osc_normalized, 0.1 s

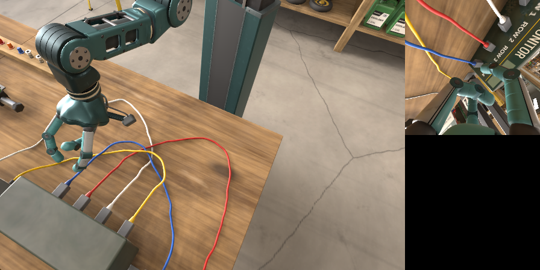R 581 84 970, 65 19 -74, 71 21 67, 40, tips 0 29 106, 23 14 152, -24 14 152. Base. Camera 582 430 1455, -43 -32 -84, -67 74 6

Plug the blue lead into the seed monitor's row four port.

[-0.109, -0.026, 0.064, 0.003, -0.020, -0.005, 0.47, 0.000, 0.000, 0.000, 0.000, 0.000, 0.000, 0.000, 0.000, 0.000, 0.000, 0.000, 0.000]
